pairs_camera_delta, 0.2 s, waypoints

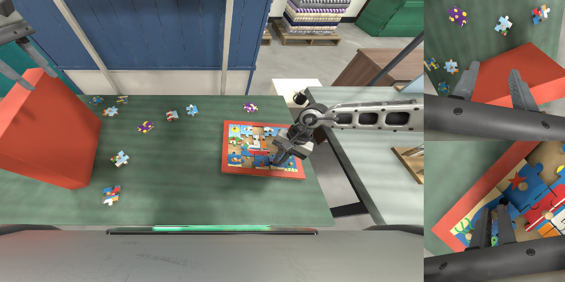R 255 77 543, -16 71 69, -81 -49 32, 10. L -399 -146 325, 0 55 84, -38 77 -51, 44. Base. Head 0 57. Camera 538, 0 -55 -84

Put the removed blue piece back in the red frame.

R: position x=+0 y=+2 z=+3 grip=-10 | L: position x=+0 y=+0 z=+0 | base forward=+0 left=+0 turn_left=+0.0
